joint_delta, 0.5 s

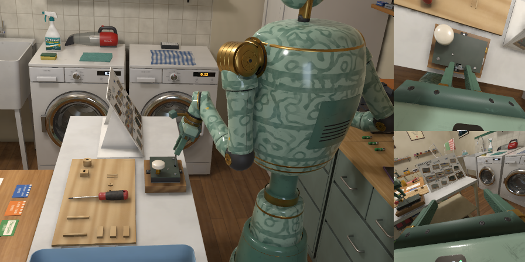R joints -34 22 7 116 -78 37 -103, 332 -237 196, 80 58 -14, 58 -81 -1, 110. L joints -10 -3 -9 123 21 -130 111, 310 260 128, 17 34 -93, 90 -43 1, 25. Torso joints 487. Base. Camera -981 1098 910, 74 -53 -41, -56 -83 6

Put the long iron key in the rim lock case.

L495517493477491537504492
